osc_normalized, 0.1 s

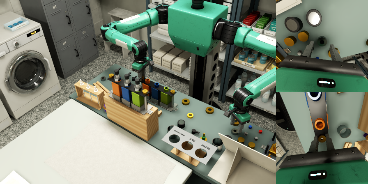R 533 -78 134, 1 1 -100, 100 4 1, 23. L 498 522 48, 1 0 -100, -50 -87 0, 52. Base. Camera 1535 810 1162, -56 -52 -65, -64 77 -7

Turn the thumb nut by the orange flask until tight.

[0.002, 0.002, -0.001, 0.006, -0.004, -0.313, 0.68, 0.000, 0.000, 0.000, 0.000, 0.000, 0.000, 0.05, 0.000, 0.000, 0.000]
